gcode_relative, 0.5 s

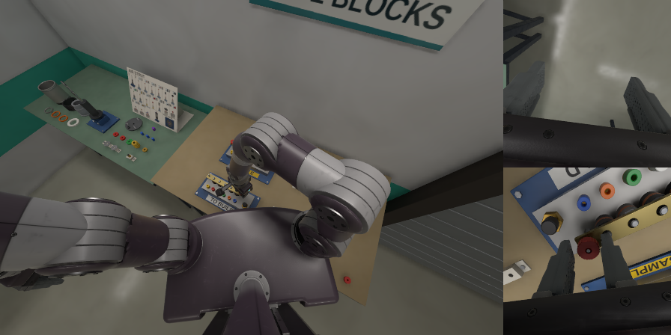R 283 15 101, 0 0 -100, 77 64 0, 33. L 56 484 309, 0 -1 -100, -89 45 -1, 94. Base. Camera 4 -4 860, 46 -4 -89, -9 -100 0

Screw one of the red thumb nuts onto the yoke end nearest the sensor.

T1 G91 G1 X0.0 Y-1.0 Z-0.6 A-0.1 B0.0 C59.4 S33.2
